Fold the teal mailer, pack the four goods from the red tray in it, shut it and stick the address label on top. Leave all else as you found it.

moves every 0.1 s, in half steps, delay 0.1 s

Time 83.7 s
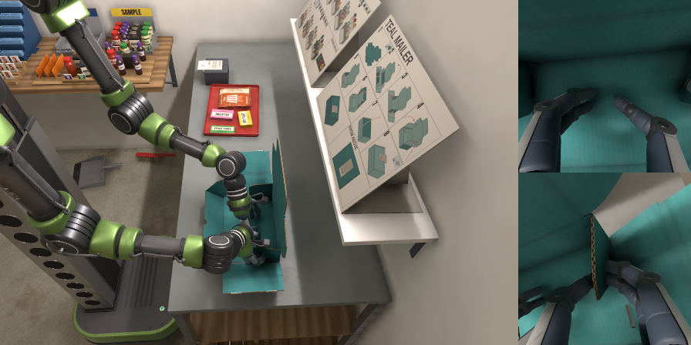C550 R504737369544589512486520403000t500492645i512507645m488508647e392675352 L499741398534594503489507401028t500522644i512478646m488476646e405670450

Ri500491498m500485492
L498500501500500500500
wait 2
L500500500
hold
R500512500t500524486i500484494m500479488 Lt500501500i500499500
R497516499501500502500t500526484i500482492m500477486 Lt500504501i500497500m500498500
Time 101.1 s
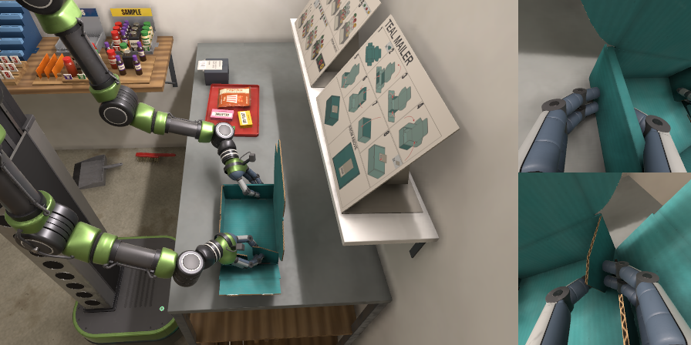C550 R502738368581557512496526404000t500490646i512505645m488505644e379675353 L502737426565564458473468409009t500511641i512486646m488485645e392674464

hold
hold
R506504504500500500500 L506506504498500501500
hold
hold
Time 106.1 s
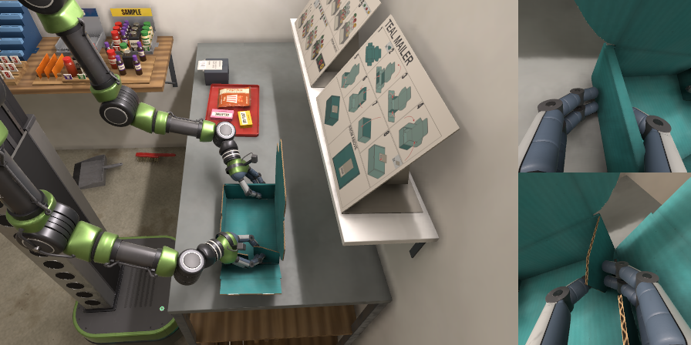C550 R503738368581558511493527404000t500490646i512505645m488505644e379675353 L503738426564568464474474407013t500514643i512483646m488484646e392674463

hold
R500502500
hold
L496502502m500500499
R498508501503498496500 L496504505506498499500
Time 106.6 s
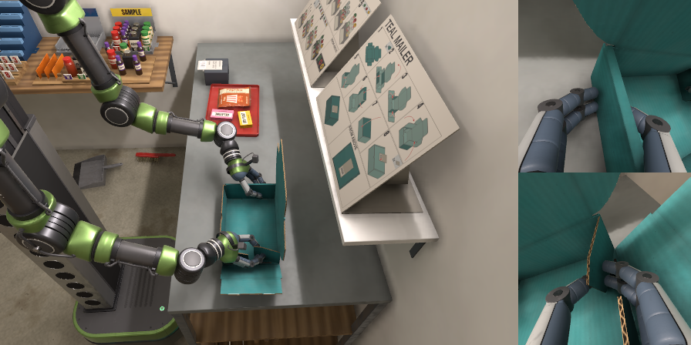C550 R503738368580559510493527404000t500490646i512505645m488505644e378675353 L504737426563568463474474407012t500513643i512483646m488484646e392674463

R494516501504498495500 L495504507512494501500m500501499
R494518501 L493504508512494501500
R494518501
R494518501504498498500 L497504504504498498500
Lm500500501
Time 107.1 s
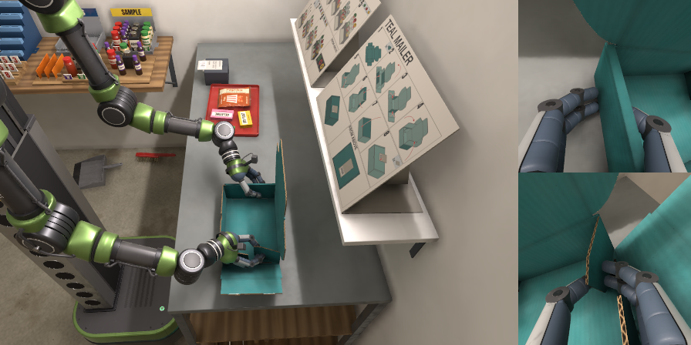C550 R503738368581558510493527404000t500490646i512504645m488505644e379675353 L503738427564571469477479405014t500514643i512483646m488485645e390674463

hold
R500500500500500500500 L500500500500500500500
hold
hold
hold
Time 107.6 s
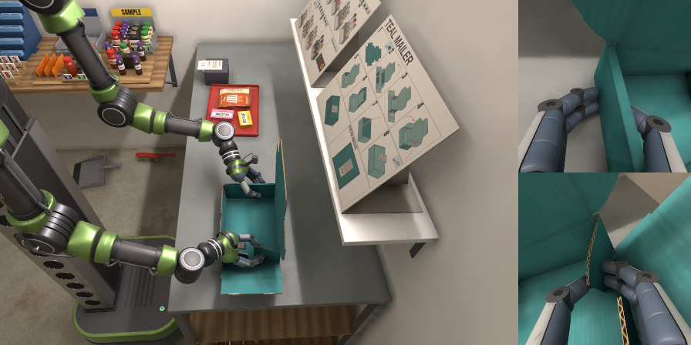C550 R503738369580559510492527404000t500490646i512504645m488505644e378675353 L504738427564571469477479405013t500514643i512483646m488485646e390674463

hold
R496510500503498496500 L496500502
R494516501504498495500 L497500504
R493518499
hold
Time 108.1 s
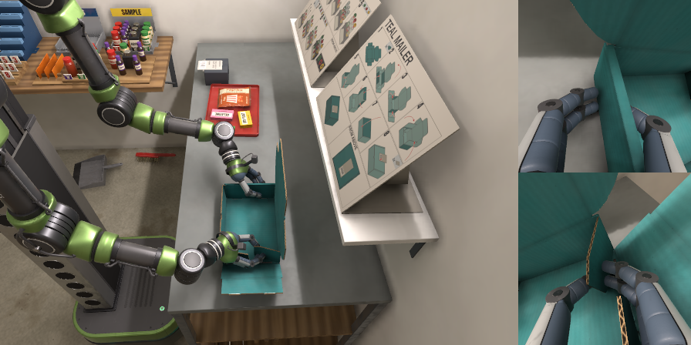C550 R503738369581557510493528404000t500490646i512504645m488505644e378675353 L503738427564571470477480405013t500514643i512483646m488485646e390674463

hold
hold
L498500501500498500500t500505503i500503501m500504501
L497500499499494503500
L499500498499492503500t500504502i500503501
L499500498498492501500i500505500m500506500
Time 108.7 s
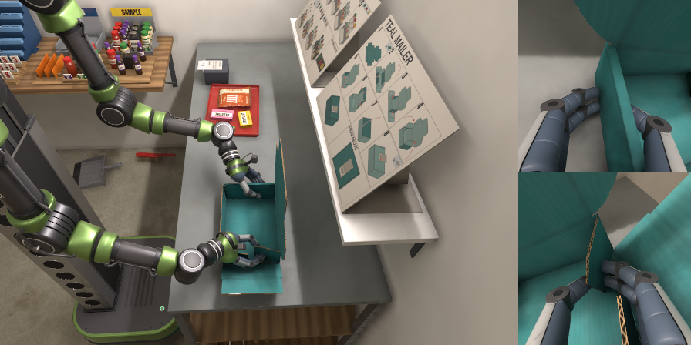C550 R503738369581557510493527404000t500490646i512504645m488505644e379675353 L503738427564571471480479404016t500519646i512485647m488487647e390674463

L499498498498496501500i500505500m500506500
L499498498i500505500m500501500
Li500505500
Lt500496499i500502499m500506498
Lt500490496i500506497m500511496
Rt500523487i500486493m500486494 Lt500485494i500510495m500515494
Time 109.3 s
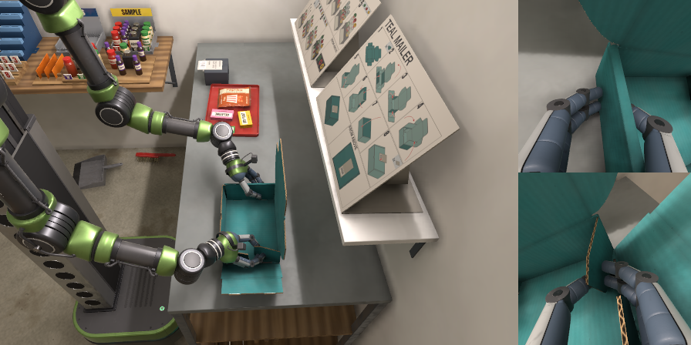C550 R503738369581557510493527404000t500490646i512504645m488505644e379675353 L503738428564571472482478404014t500520646i512489647m488489648e389674463

R494514501t500508496i500495498m500495498 Lt500485494i500511495m500515494
R496512500t500499500i500501500m500501500 Lt500489496i500511495m500515494
Rt500498500i500502500m500502500
Rt500498500i500504500m500504501 Lt500490496m500515493
R497508499t500497499i500504500m500504500
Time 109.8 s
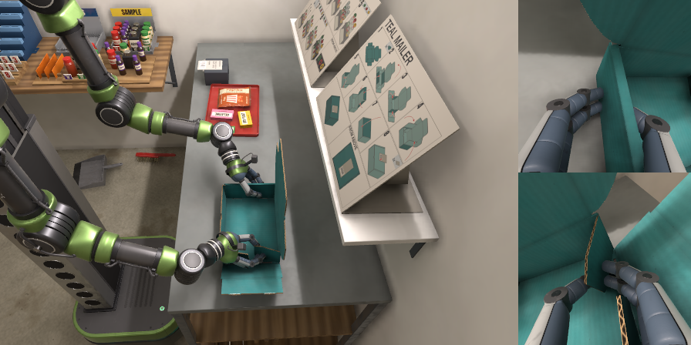C550 R503739369581558510493528404001t500487646i512505645m488506644e379675353 L503738428564572472482479404006t500514644i512491646m488491647e389674463

R502508499i500504500m500504500
R506510499t500498500
R511510499i500501500m500502500
R512512501 L498500496
R509512500
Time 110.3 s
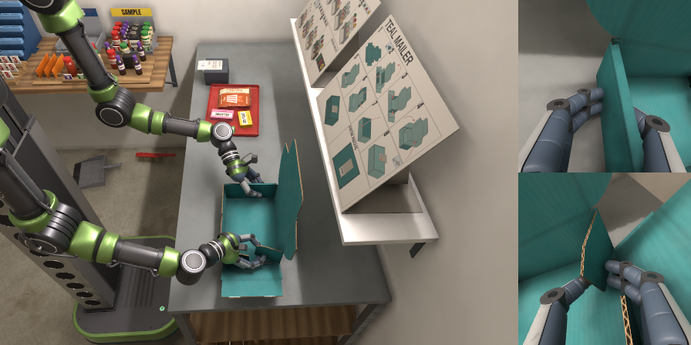C550 R504739369581558511493528404008t500484646i512510645m488510644e380675353 L503738427564572472482479404006t500514644i512491646m488491647e389674463

hold
R504510498502498495500m500503501
Rm500503502
Rm500504502
hold
R502508499
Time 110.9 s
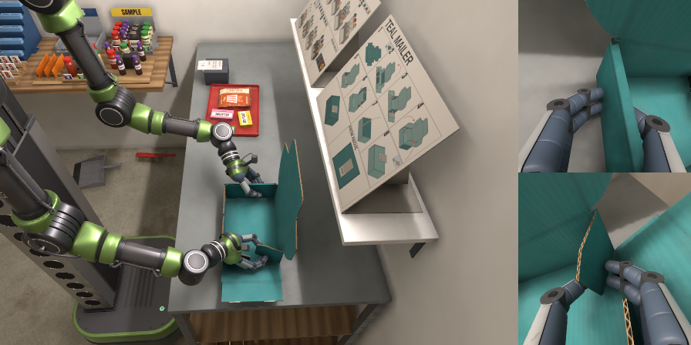C550 R505740369580559511493528404008t500484646i512510645m488509643e382675353 L503738427564572472482479404006t500514644i512491646m488491647e389674463

R504504500502498486500m500505503
R506500499502498479500
R506500499502498477500
R504502498502500479500m500501500
Rm500497499
R500508500503498487500m500496498
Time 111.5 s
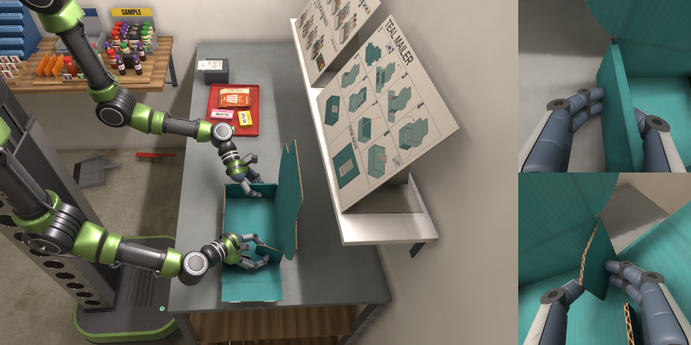C550 R506738369584553511495528404010t500484646i512510645m488513646e382675353 L503738427564572472482479404006t500514644i512491646m488491647e389674463

hold
hold
Rm500498499
Rt500505500i500499502m500500502
Rt500506500
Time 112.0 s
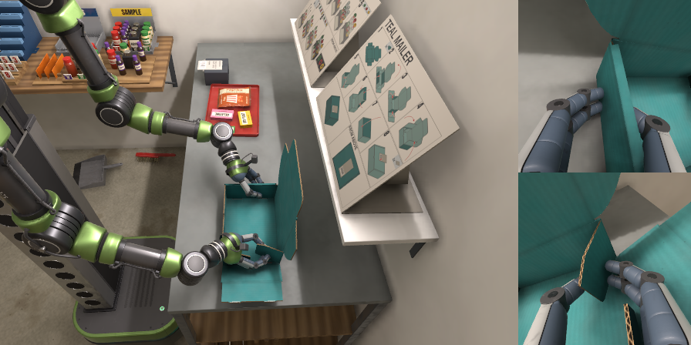C550 R507738369585552511495528404009t500484646i512510645m488510644e382675353 L503738427564572472482479404006t500514644i512491646m488491647e389674463

Rt500506500i500498501m500499502
Rt500506500i500495500m500497501
Rt500502499i500499500m500499500
R498512501503498492500t500511494i500492496m500492496
R498514501502498495500t500521487i500484491m500484492
R496516500503498501500t500528483i500478488m500479489
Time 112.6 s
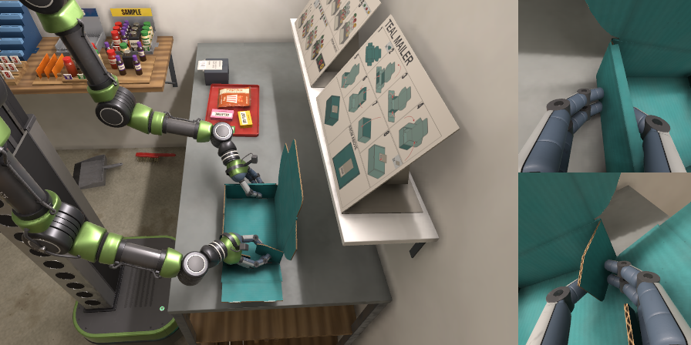C550 R507738369585552511495528404002t500490646i512508647m488510647e382675353 L503738427564572472482479404006t500514644i512491646m488491647e389674463

R494518501503498505500t500526484m500479489
R492520502503496510500 Lt500491497i500511495m500515493
R493522504502496513500
R495520503503496510500
hold
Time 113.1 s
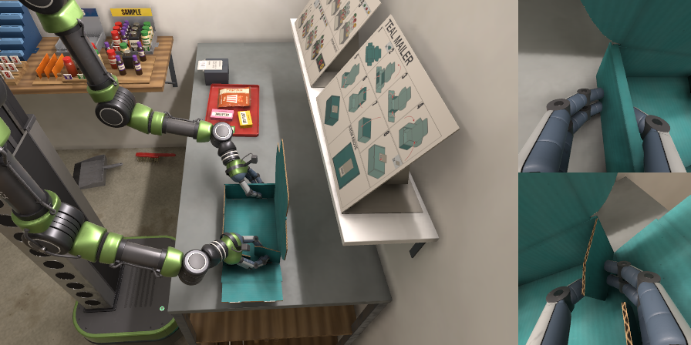C550 R506740368581558510492527404000t500492644i512507645m488509646e382675353 L503738427564572473482479404006t500514644i512491646m488491647e389674463

hold
hold
R495516503503496501500t500527483i500478489m500479489 L499498503t500493497i500508496m500511495
Rt500528481i500477488m500478488 L498496505497502499500t500498499i500503499m500504498
R495518503502498499500 L498492510495502496500t500501500i500499500m500499500
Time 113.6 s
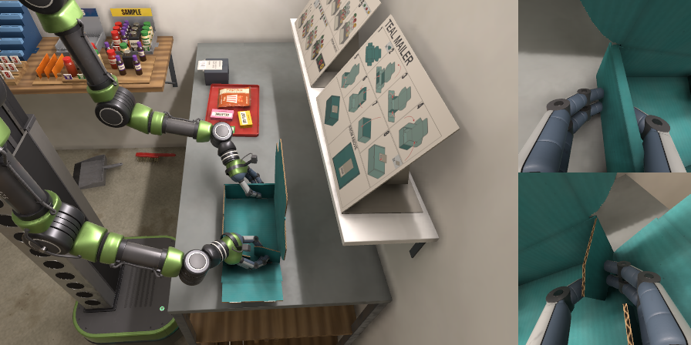C550 R506740368581558510492528404000t500492644i512507645m488508646e382675353 L503738428564572472482479404007t500515644i512491646m488492647e389674463

R495518503502498499500 L501488511494504492500t500501500i500497500m500497500
L502486513491508487500t500502500i500496500m500496500
L504486512488514481500t500503499i500495500m500495500
L505486509486516478500t500505500i500492501m500490500
L503486505485518476500t500504500i500493501
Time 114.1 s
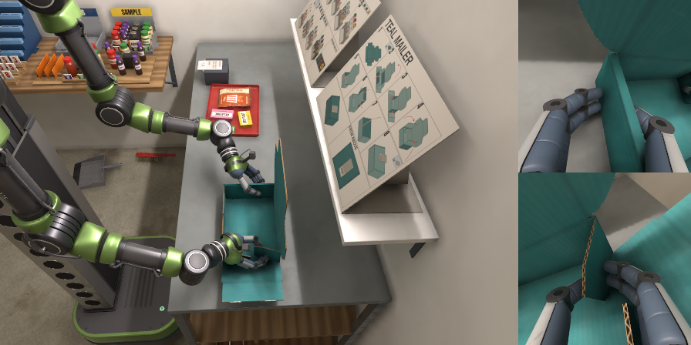C550 R506740368581558510493527404000t500492644i512507645m488508645e382675353 L503735429568564465475475406018t500522645i512487646m488487647e389674463

L503486505485516476500t500503500i500494501
R495516503504498498500 L503486505486516478500
L502490504490510485500m500499500
L501494502495506491500t500497500
Lt500496499
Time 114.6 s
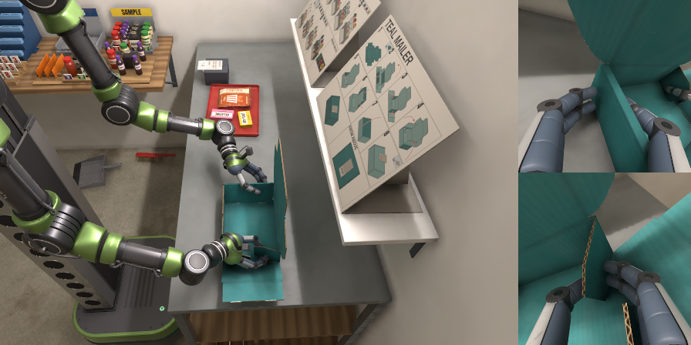C550 R506740368581558511493527404000t500492644i512506645m488508645e382675353 L504732429572550452461472412032t500529646i512481647m488480647e392674465

Lt500495499
Lt500494499
Lt500494499
L501498506503496501500t500493499
L500498509505492502500
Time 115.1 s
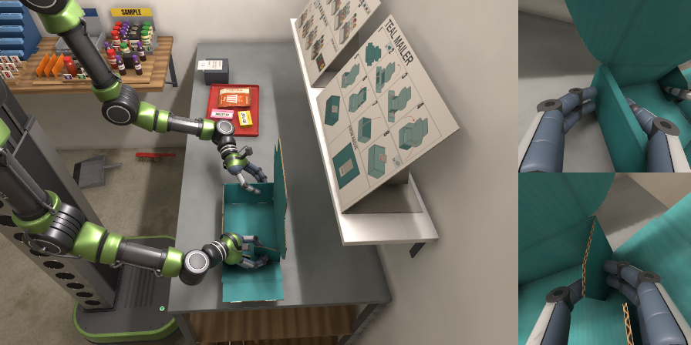C550 R506740368581558511493527404000t500492644i512506645m488508645e382675353 L504732429572549452461472412031t500528646i512481647m488480647e393674465

L499496512506490504500t500493499
L497496513506492504500t500492498
L500496513505492502500
L499494512t500491498
hold
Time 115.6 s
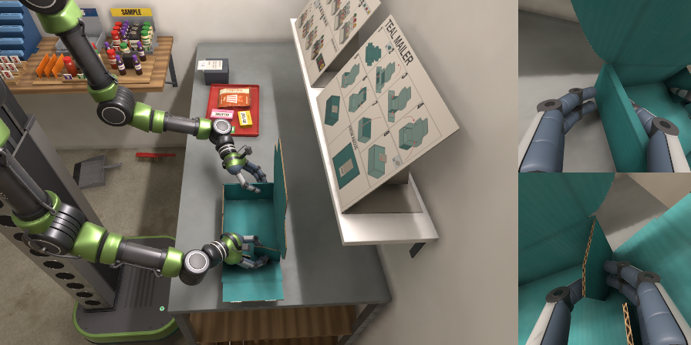C550 R506740369581558511493527404000t500492644i512506645m488508645e382675353 L504732430574553458467475409030t500527646i512481647m488480647e389674464

L500496509500498500500t500490497
hold
Lt500489497
L501498506
hold
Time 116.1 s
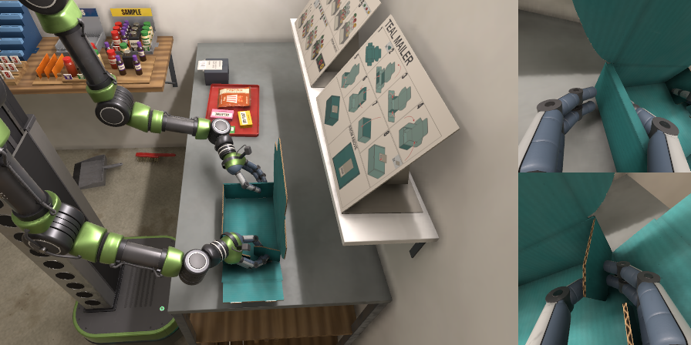C550 R506740369581558510493527404000t500492644i512506645m488508645e382675353 L503732431574553460468476408029t500526646i512481647m488480647e388675464

Lt500489497
L498498505501496497500
L496498506504490495500
L496498505506488495500
L496498505506488495500
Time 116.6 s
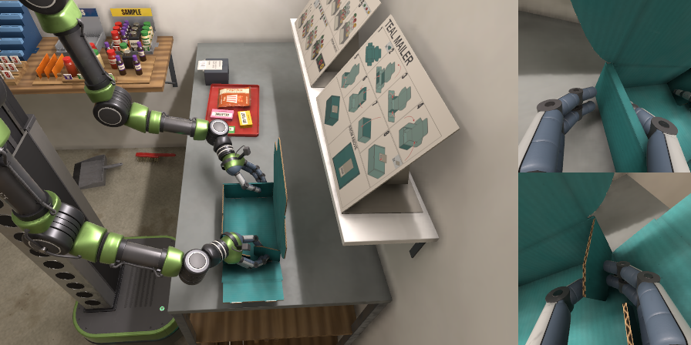C550 R506740369581558510493527404000t500492644i512506645m488508645e382675353 L503732431577553463471478407027t500524645i512481647m488480647e386675464

L498498505504492495500
hold
hold
hold
L500502504
L500508504
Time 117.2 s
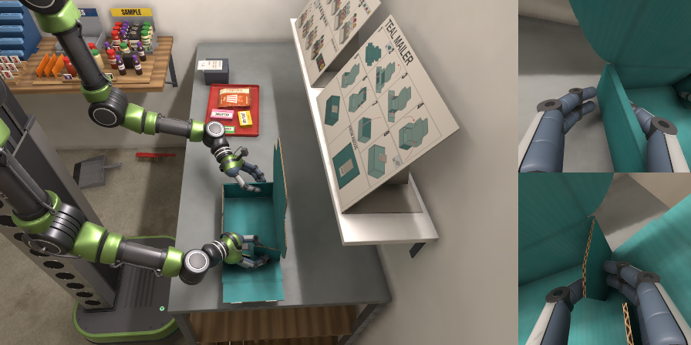C550 R506740369581558511493527404000t500492644i512506645m488508645e382675353 L503732431579552468474481405027t500524645i512481647m488480647e383675463

L502510504
L502512504
L502514504t500492498
L500516504
Lt500493498
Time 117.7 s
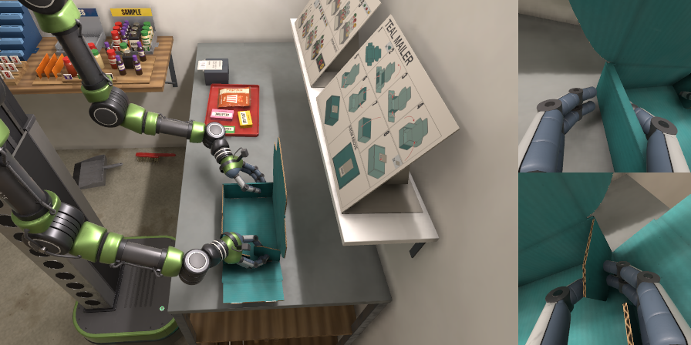C550 R506740369581558510493527404000t500492644i512506645m488508645e382675353 L503733431579552468474480405026t500523645i512481647m488480647e384675463

hold
L500512504
Lt500494499
hold
L500512504
L500516504t500494499
L500520504t500495499
L500524504
